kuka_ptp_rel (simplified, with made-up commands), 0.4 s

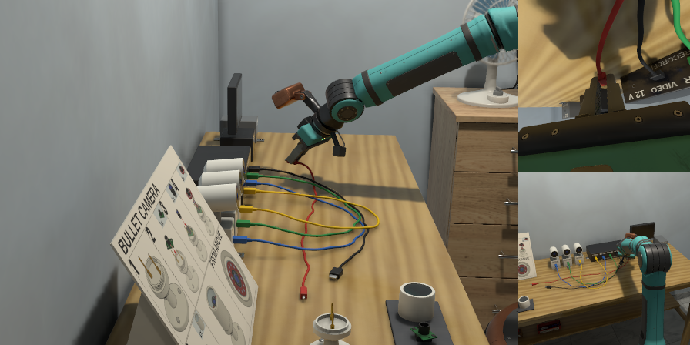R joints -12 6 112 -35 29 51, 807 92 54, 63 -15 -76, 23 97 0, 11. Base. Camera 117 1820 617, 40 -86 -31, -91 -42 1

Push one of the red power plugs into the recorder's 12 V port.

PTP_REL {A1 3.74, A2 -0.03, A3 -0.16, A4 29.73, A5 -5.23, A6 -42.40}
GRIP(0.0)
